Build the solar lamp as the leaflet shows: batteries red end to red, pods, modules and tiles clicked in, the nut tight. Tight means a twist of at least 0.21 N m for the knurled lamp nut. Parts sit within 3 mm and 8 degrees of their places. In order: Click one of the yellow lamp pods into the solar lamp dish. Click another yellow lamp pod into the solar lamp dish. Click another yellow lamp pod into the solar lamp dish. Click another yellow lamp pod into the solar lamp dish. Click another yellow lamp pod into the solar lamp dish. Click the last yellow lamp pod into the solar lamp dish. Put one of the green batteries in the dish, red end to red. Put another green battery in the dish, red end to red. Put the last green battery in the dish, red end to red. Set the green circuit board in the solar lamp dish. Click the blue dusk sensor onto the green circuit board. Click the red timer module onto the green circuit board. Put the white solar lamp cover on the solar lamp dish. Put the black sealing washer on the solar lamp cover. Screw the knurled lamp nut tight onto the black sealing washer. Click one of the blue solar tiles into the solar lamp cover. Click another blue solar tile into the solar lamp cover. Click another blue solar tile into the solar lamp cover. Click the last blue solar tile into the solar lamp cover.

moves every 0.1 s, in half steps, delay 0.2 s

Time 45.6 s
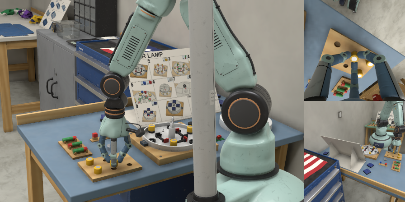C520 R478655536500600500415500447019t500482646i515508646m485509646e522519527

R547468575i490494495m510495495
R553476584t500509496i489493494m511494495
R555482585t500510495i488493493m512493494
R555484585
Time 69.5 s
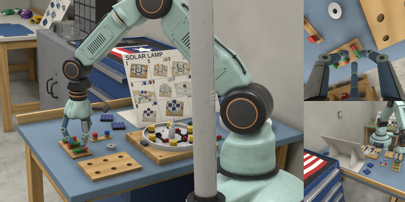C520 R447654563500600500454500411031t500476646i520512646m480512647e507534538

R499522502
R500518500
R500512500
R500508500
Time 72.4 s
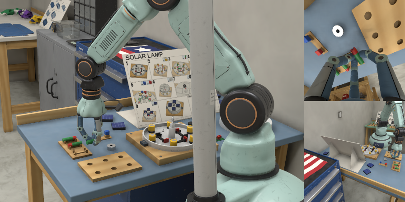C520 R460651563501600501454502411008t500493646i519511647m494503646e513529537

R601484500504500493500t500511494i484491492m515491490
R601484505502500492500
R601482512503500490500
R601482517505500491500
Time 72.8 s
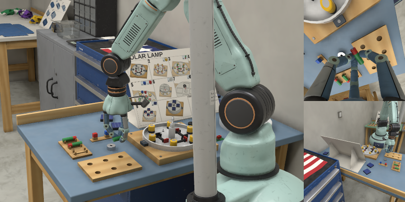C520 R482647563505600504453506412007t500493646i519510647m494503646e526519534

R601484521504500493500
R599484525504500493500
R597484532505500491500
R595488536505500491500
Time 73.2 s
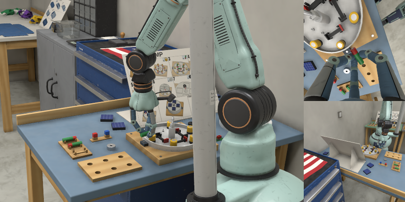C520 R502644566509599506453510412007t500493646i519510647m494503646e538513531

R587496538
R575504538501500494500
R554518538501500494500
R531528534503500495500
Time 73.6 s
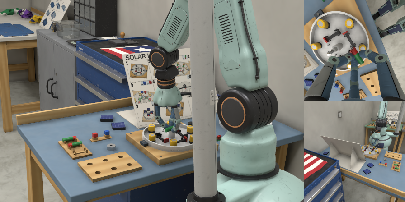C520 R524642574513599509454514412007t500493646i519510647m494503646e546510529

R513528526
R502522517
R499512509t500509495i486493493m513493492
Rt500508496i488494495m511494494
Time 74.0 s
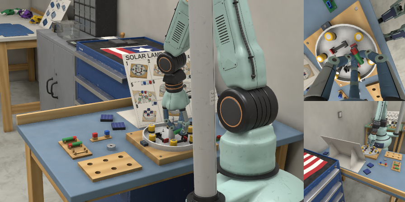C520 R530647581516598509454516412007t500493646i519510647m494503646e545512535

hold
hold
R501508498
R502514497t500508496
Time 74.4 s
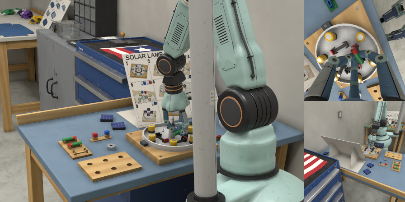C520 R530648581516598510454516413008t500493646i519511647m494503647e544513537

R501516498501500498500
R498514499
R497510498
R498506496
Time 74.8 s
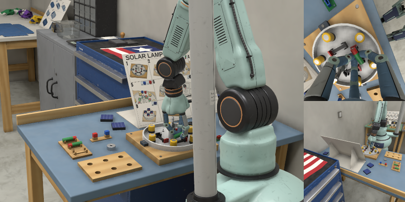C520 R530651581517598510454517413008t500493646i519511647m494503647e543514539

R496504495498500503500
R495504497496500507500
R498506499494500510500
R502508501491500516500
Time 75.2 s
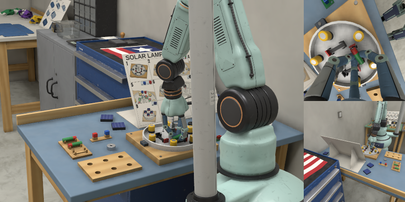C520 R529653580515598509454515412008t500493646i519511647m494503647e542515540

R503508502488500516500
R502508504492500514500
R502506504494500510500
R503502502496500507500
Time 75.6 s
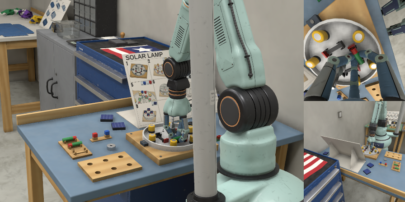C520 R529654580505600502453504412008t500493646i519510647m494503647e544515542

hold
hold
hold
hold
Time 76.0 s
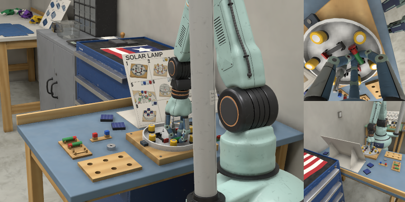C520 R530655581501600500453501412008t500493646i519511647m494503647e545516543

hold
R501502498
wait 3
R502498497t500504498i494497498m506497497
R503496495t500501500i499500500m501500500
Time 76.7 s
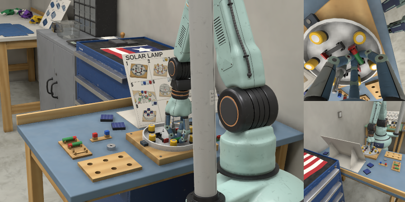C520 R530655580501600500453501412008t500493646i519510647m494503647e545516543

Rt500498500i502501500m498501500
R502496497t500496500i504502500m497503500
R502482497t500488499i508505499m489508499
R501464494t500495500i501501500m495504500
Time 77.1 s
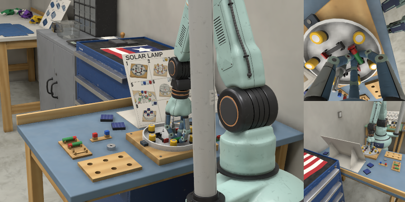C520 R530655580501600501453501412010t500491647i520511647m493503647e545515543

R498444487t500487500i507504500m487509500
R490430478t500492500i502502500m492505500
R461436468t500494500i500501500m494504500
R428454461i495497500
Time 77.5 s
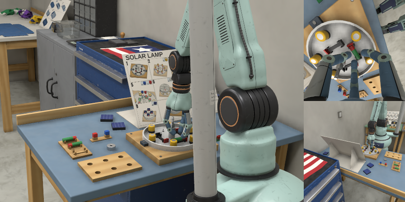C520 R530647579501600501453501412026t500482647i524514647m485508647e548512536

R406480462i494497500
R398504469497496501500
R398518476497482501500
R402522483499470502500
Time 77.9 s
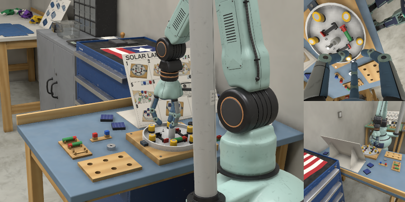C520 R517637571501600501453502412034t500476647i523513647m479512647e550508526

R408522487499464502500
R419522493499464502500
R424520496498462503500
R429518499498462503500
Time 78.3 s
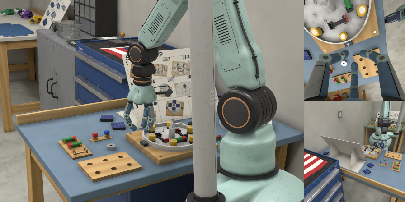C520 R496641567502600501470501404032t500476647i521512647m479512647e539512531

R431516500499462502500
R435516502499462502500
R435516502499462502500
R434516503501462503500
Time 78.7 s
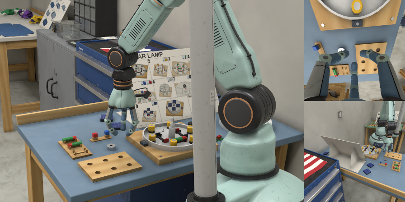C520 R480644566501600500498500400032t500476647i521512647m479512647e529518535

R431516504501462503500
R429516503499464502500
R428516505500466500500
R432516507502468501500
